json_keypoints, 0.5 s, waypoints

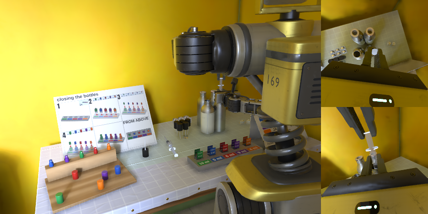R 630 -56 965, 100 -5 2, -5 -100 0, 15. L 632 -56 1035, 48 -11 -87, -23 -97 0, 16. Base. Camera -532 367 1293, 94 -9 -31, -11 -99 -4
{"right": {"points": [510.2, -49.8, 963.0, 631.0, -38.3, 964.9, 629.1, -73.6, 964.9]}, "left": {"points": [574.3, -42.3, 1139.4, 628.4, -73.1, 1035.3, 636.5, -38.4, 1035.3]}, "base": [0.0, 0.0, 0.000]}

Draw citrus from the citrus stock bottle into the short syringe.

{"right": {"points": [509.3, -50.3, 958.8, 629.6, -46.4, 957.9, 628.6, -66.4, 957.9]}, "left": {"points": [573.4, -42.0, 1150.9, 628.5, -69.8, 1047.0, 635.1, -41.9, 1047.0]}, "base": [-0.2, 0.0, 0.000]}
